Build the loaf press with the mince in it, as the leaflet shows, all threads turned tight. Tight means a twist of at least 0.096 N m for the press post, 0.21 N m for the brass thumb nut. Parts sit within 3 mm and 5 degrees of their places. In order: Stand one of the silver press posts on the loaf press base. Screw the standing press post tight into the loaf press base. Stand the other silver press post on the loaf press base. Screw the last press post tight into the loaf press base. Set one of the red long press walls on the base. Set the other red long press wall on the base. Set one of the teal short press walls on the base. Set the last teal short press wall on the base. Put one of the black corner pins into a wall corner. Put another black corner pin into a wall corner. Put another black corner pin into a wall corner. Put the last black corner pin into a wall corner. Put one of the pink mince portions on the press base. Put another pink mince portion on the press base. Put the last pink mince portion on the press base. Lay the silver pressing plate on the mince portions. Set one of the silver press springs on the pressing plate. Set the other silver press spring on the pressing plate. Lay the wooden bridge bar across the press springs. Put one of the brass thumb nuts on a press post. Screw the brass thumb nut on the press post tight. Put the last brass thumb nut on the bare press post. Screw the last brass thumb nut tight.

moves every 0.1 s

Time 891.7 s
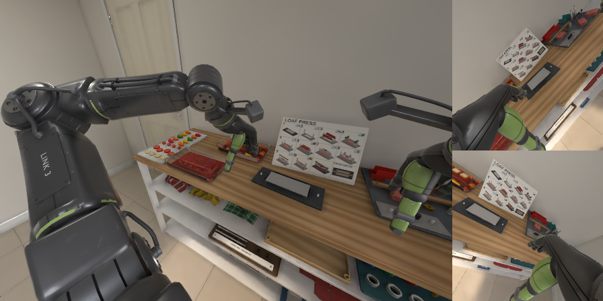C530 R574555298500600501570499571096t515488623i521606624m504606625r487607622l472604602e596507214 L510561342500600499429500429096t515512623i521394624m504394625r487393622l472396602e416523322 E545529

R500499498 L500499498
E490502
E466508
E432516
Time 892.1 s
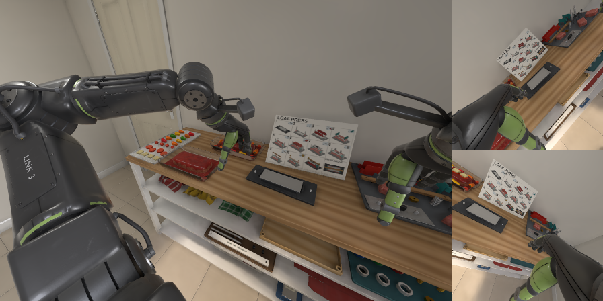C531 R569555304500600500565499576096t515488623i521606624m504606625r487607622l472604602e597507221 L501561342500600499435500424096t515512623i521394624m504394625r487393622l472396602e410523315 E541530

E400524
E379528
E376529
E389526
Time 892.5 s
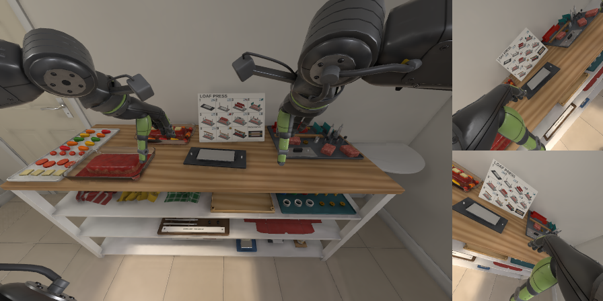C538 R525552329500600501521499598096t515488623i521606624m504606625r487607622l472604602e589505269 L448558330501600499479500402096t515512623i521394624m504394625r487393622l472396602e380520263 E512537

E420519
hold
hold
hold
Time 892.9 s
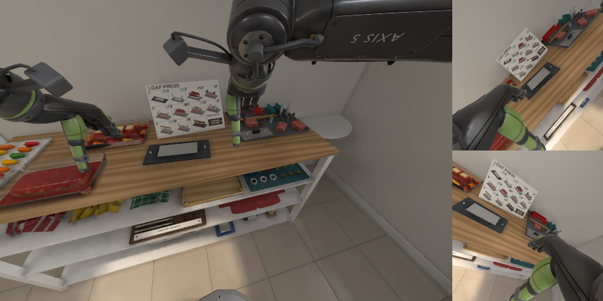C540 R504551332500600501500499600096t515488623i521606624m504606625r487607622l472604602e579504287 L428557317501600500500500400096t515512623i521394624m504394625r487393622l472396602e376519238 E500540

hold
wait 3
R501501499 L501500499
R501507499e500508500 L501507499e500508500
R501515499e500517500 L501515499e500517500
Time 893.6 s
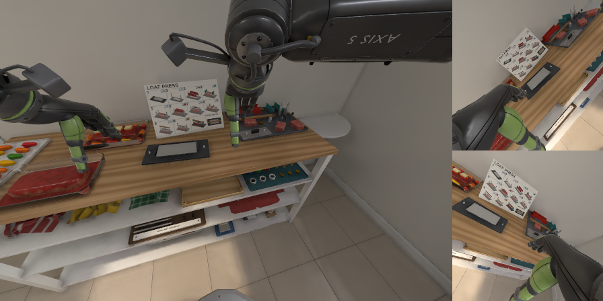C541 R504552332500600501499499600096t515488623i521606624m504606625r487607622l472604602e579504288 L427558317501600500500500400096t515512623i521394624m504394625r487393622l472396602e376520237 E500540

R501519498e500521500 L501519498e500521500
R501515498e500518500 L501515499e500518500
R501508499e500510499 L501507499e500510500
hold
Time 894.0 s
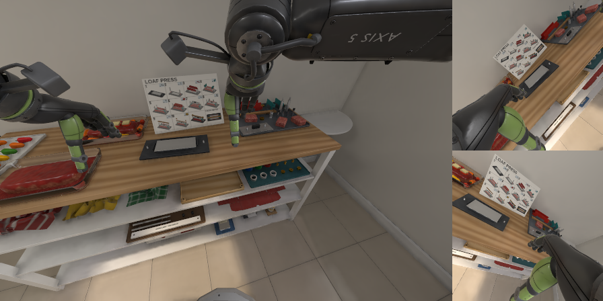C541 R504551332500600501499499600096t515488623i521606624m504606625r487607622l472604602e579504288 L427557317501600499500499400096t515512623i521394624m504394625r487393622l472396602e376519237 E500540

hold
hold
hold
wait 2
Li501500500r500513502l500503502
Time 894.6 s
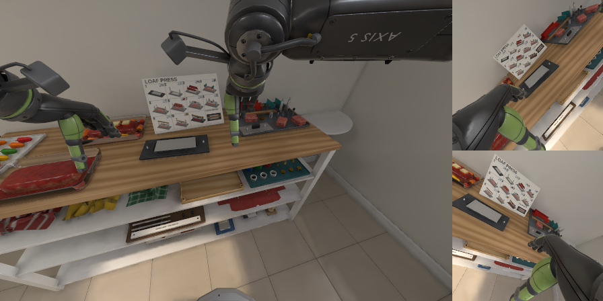C541 R504551332500600501499499600096t515488623i521606624m504606625r487607622l472604602e579503288 L427557317501600500500500400096t515512623i521394624m504394625r487393622l472396602e376519237 E500540

Li502500500m501500500r501546492l502524507
Li502500500m502500500r502561468l506556494
Lr502549450l507561465
Lr502521458l504537454
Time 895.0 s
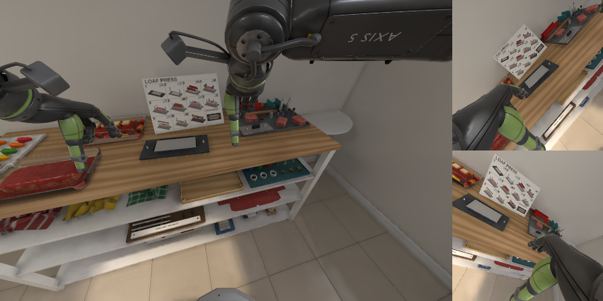C541 R504551332500600501499499600096t515488623i521606624m504606625r487607622l472604602e579503288 L427557317501600500500500400096t515512623i523395624m505394625r488450602l476439605e376519237 E500540

Ll501509465
Ll500500488
Lr500500495l501499495
R503499498 L501503508
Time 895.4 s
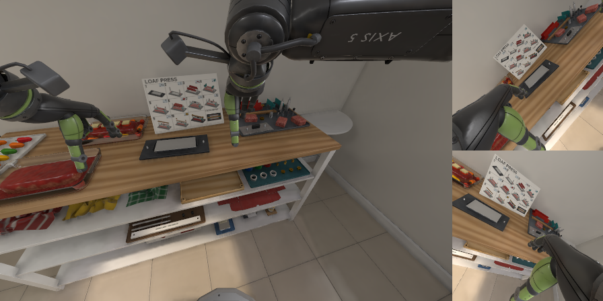C541 R504551332500600501499499600096t515488623i521606624m504606625r487607622l472604602e579503288 L427557317501600500500500400096t515512623i523394624m506394625r490460570l479462562e376519237 E500540

R505498497 L501508521r500499497l501500498
R508497496 L500514536l500500499
R512496494 L500518548r500500499
R517496491 L500521555501500501500
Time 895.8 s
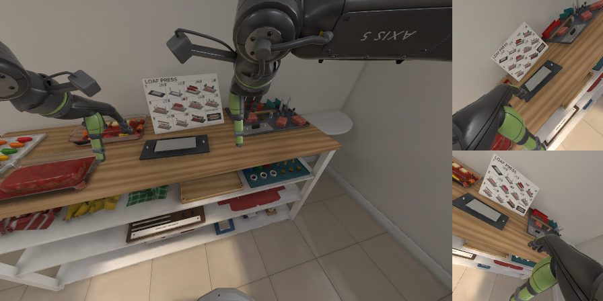C540 R507550331500600501499499600096t515488623i521606624m504606625r487607622l472604602e582504287 L427563332501600499500499400096t515512623i523394624m506394625r490460567l479461560e380514247 E500540

R521495489 L500523557
R524494487 L500522557
R527493484 L499522558t500498501i500503501m500502500
R530492482 L499522558t500488501i500515501m500512500
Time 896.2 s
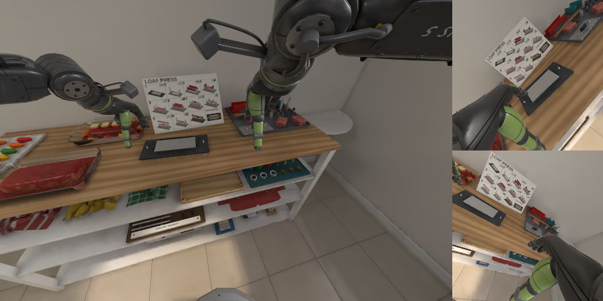C541 R516548325500600501499499600096t515488623i521606624m504606625r487607622l472604602e591505281 L426573357500600499501499400096t515512623i523395624m506394625r490460566l479461559e389512267 E500540

R533491482 L499522557t500489501e518522549
R535491481e530508477 L499521557501500501500t500487501i501511500m500512500e519527548
R536491479e531510476 L498522556t500488500i501510500m500512500
R537491479e530513476 L500518548t500488500i500512500m500512500
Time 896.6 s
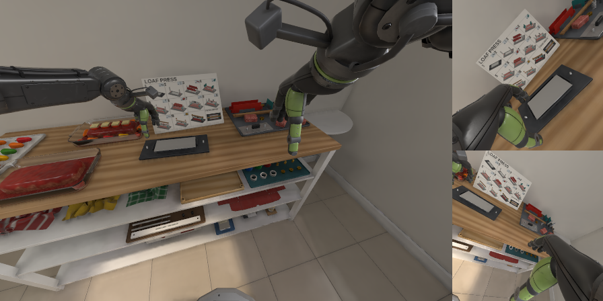C541 R529545319500600501499499600096t515488623i521606624m504606625r487607622l472604602e604509272 L425581379500600499500499400074t515498625i524410626m506408625r490460566l479461559e398522287 E500540

R538491479 L500513537t500489500i500511500m500512500
R537491478 L500506522t500489500i500512500m500512500
R536490478 Lt500490500i500510500m500512500
R535491479 L500498500t500491500i500506500m500505500
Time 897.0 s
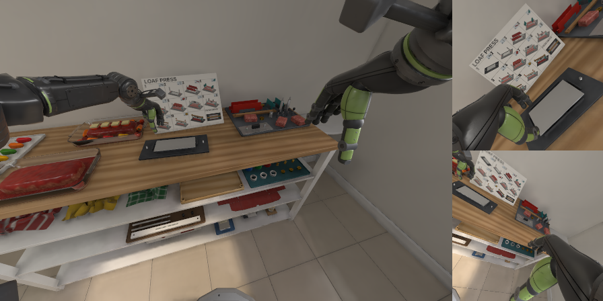C541 R547542309499600501499499600096t515488623i521606624m504606625r487607622l472604602e616517261 L425587392500600499500499400041t515482625i524427626m506425625r490460566l479461559e404528296 E500540

R534491481 Lt500497500i500503500m500505500
R532492482e517519479 Lt500497500
R529492484 Lt500497499i500503499m500503499
R525493485 Lt500499500i500501500m501501500
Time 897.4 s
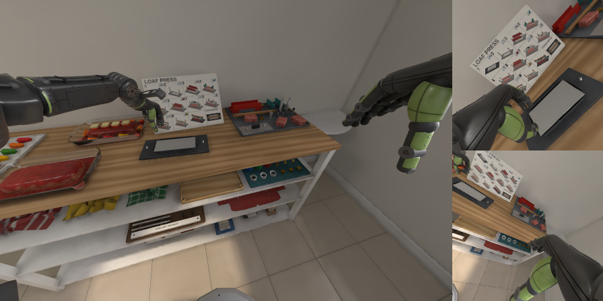C541 R561539302500600501499499600096t515488623i521606624m504606625r487607622l472604602e624526253 L425587393500600500501500400032t515477624i524431625m506430625r490460566l479461559e404528296 E500540

R522494487 Lt500498500
R518495489
R515495491 Lt500499500
R510496493
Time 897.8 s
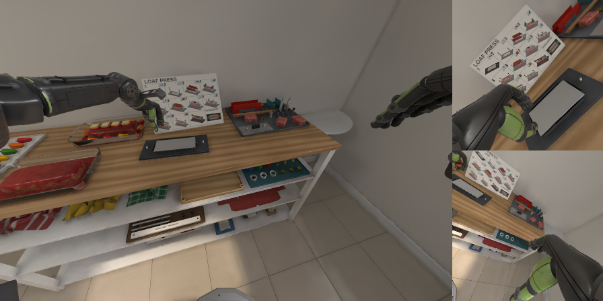C541 R569537297500600501500499600096t515488623i521606624m504606625r487607622l472604602e627531249 L425587393500600500501500400030t515476624i524431626m507430625r490460566l479461559e404528296 E500540

R506497495
R503498497
hold
hold
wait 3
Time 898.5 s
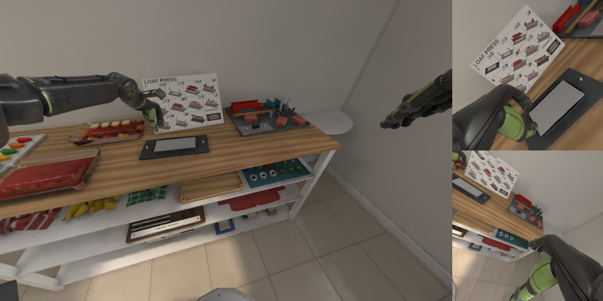C541 R571536296500600501500499600096t515488623i521606624m504606625r487607622l472604602e628533248 L425587393500600500501500400030t515476624i524431626m507430625r490460566l479461559e404528296 E500540

R498499498 L499498498
hold
R499498498
hold
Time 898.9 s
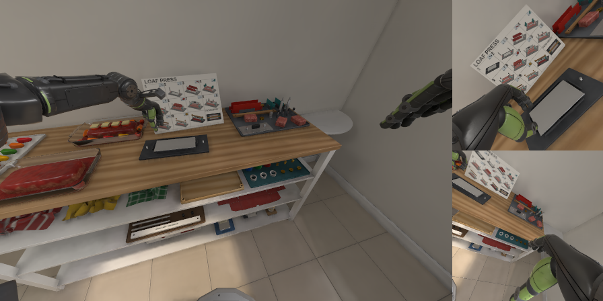C541 R571536296500600501500499600096t515488623i521606624m504606625r487607622l472604602e628532248 L424587393500600500501500400030t515476624i524431626m507430625r490460566l479461559e404528296 E500540

hold
hold
B504498497
B511495493
B519491488
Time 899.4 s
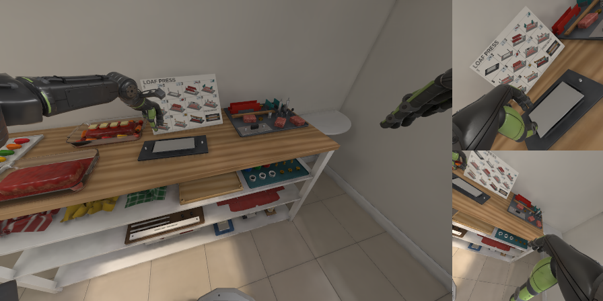C540 R571536296500600501500499600096t515488623i521606624m504606625r487607622l472604602e628532250 L425586393500600500501500400030t515476624i524431626m507430625r490460566l479461559e404528297 E500540

B526488485
B532485481
B537483477
B542480473
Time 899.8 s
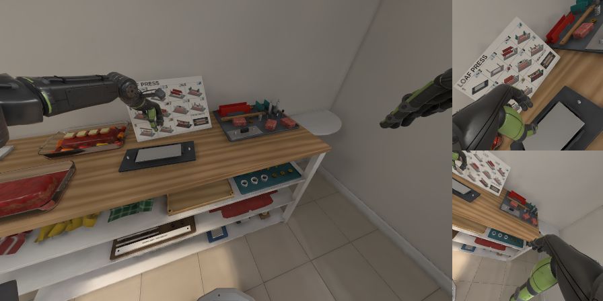C540 R571536296500600501500499600096t515488623i521606624m504606625r487607622l472604602e629532249 L425587393500600500501500400030t515476624i524431626m507430625r490460566l479461559e406528299 E500540

B547478470
B551476468
B555474465
B557472464
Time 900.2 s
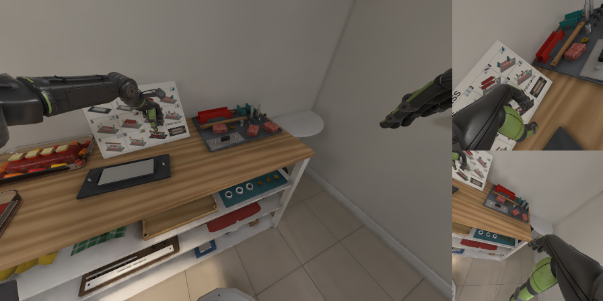C540 R571536296500600501500499600096t515488623i521606624m504606625r487607622l472604602e628532248 L425587393500600500501500400030t515476624i524431626m507430625r490460566l479461559e404528296 E500540

B559471463
B561470462
B560470461
B559471462
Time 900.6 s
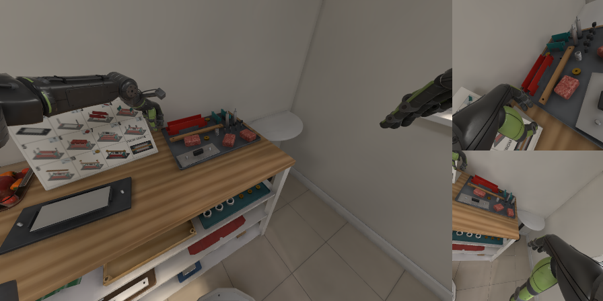C541 R571536296500600500500500600096t515488623i521606624m504606625r487607622l472604602e628532248 L425587393500600500501500400030t515476624i524431626m507430625r490460566l479461559e404528296 E500540

B558472463
B557473464
B554474466
B551476469
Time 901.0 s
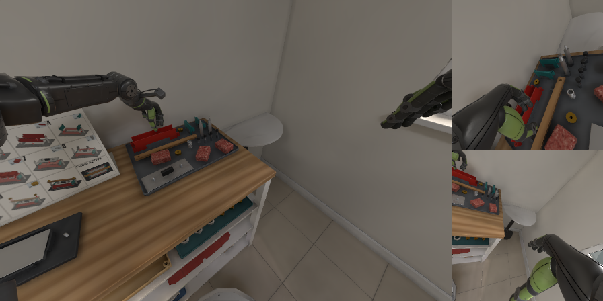C541 R571536296500600501500499600096t515488623i521606624m504606625r487607622l472604602e628532248 L424587392500600500501500400030t515476624i524431626m507430625r490460566l479461559e404528295 E500540

B546478471
B541480474
B535483477
B530486481
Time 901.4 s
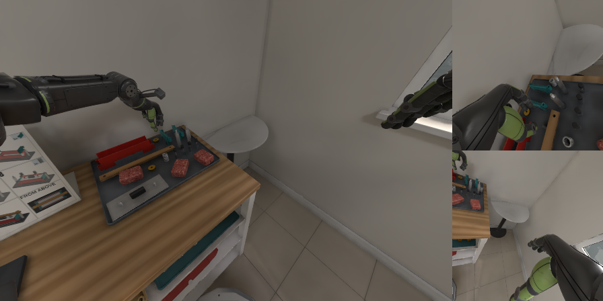C541 R571536295500600500500500600096t515488623i521606624m504606625r487607622l472604602e627532247 L424587392500600499501499400030t515476624i524431626m507430625r490460566l479461559e403527294 E500540

B524489485
B517493490
B510496494
hold
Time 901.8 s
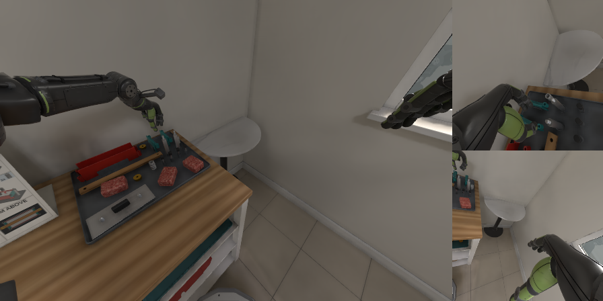C541 R571536295500600500500500600096t515488623i521606624m504606625r487607622l472604602e627532247 L424587392500600499501499400030t515476624i524431626m507430625r490460566l479461559e403527294 E500540

hold
hold
hold
hold
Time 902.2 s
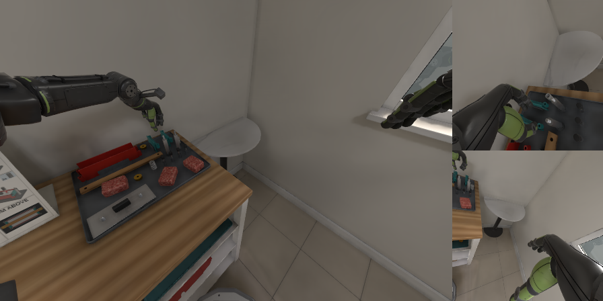C540 R571536296500600501500499600096t515488623i521606624m504606625r487607622l472604602e628532248 L424586393500600500501500400030t515476624i524431626m507430625r490460566l479461559e404528296 E500540

hold
hold
hold
hold
